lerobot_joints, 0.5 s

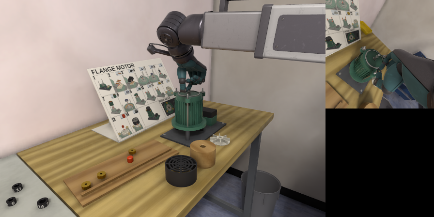R joints -2 94 99 -38 -93 87, 647 -95 1010, 0 -2 -100, 5 -100 2, 0, tips 18 36 104, 19 60 104, 7 32 73, -8 30 66, -17 31 58. Torso joints 667. Base. Camera 296 500 1194, 58 -74 -33, -80 -60 -4
{"j1.pos": -1.9, "j2.pos": 94.0, "j3.pos": 99.5, "j4.pos": -38.0, "j5.pos": -92.6, "j6.pos": 86.9, "grip.pos": 0, "thumb_x.pos": 17.6, "thumb_y.pos": 35.5, "thumb_z.pos": 103.9, "index_x.pos": 19.0, "index_y.pos": 59.8, "index_z.pos": 104.2, "middle_x.pos": 6.9, "middle_y.pos": 32.2, "middle_z.pos": 72.9, "ring_x.pos": -8.0, "ring_y.pos": 29.5, "ring_z.pos": 65.6, "little_x.pos": -17.2, "little_y.pos": 31.3, "little_z.pos": 58.1, "t1.pos": 667.2, "forward.pos": 0.0, "left.pos": 0.0, "turn_left.pos": 0.0}

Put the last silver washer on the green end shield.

{"j1.pos": -1.6, "j2.pos": 93.8, "j3.pos": 98.7, "j4.pos": -38.3, "j5.pos": -92.4, "j6.pos": 86.8, "grip.pos": 0, "thumb_x.pos": 17.1, "thumb_y.pos": 38.5, "thumb_z.pos": 101.8, "index_x.pos": 19.7, "index_y.pos": 55.0, "index_z.pos": 102.1, "middle_x.pos": 6.9, "middle_y.pos": 32.2, "middle_z.pos": 72.7, "ring_x.pos": -8.3, "ring_y.pos": 29.8, "ring_z.pos": 63.9, "little_x.pos": -16.6, "little_y.pos": 31.4, "little_z.pos": 59.2, "t1.pos": 667.2, "forward.pos": -0.1, "left.pos": 0.2, "turn_left.pos": 0.0}
